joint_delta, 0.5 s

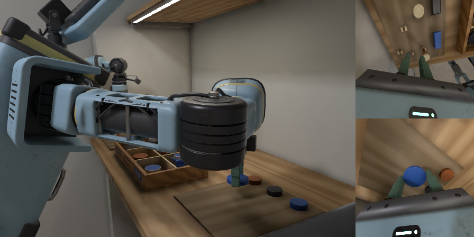R joints 108 74 -78 114 87 -92 -83, 448 -395 61, 0 0 -100, 85 53 0, 56. L joints 139 63 -99 105 -80 95 2, 491 353 155, 0 0 -100, -64 -77 0, 24. Torso joints 350. Base. Camera -85 -843 358, 59 78 -19, 79 -61 -4

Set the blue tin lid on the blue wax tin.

R539412488635523469723489 L501500500500500501500500 B500500500
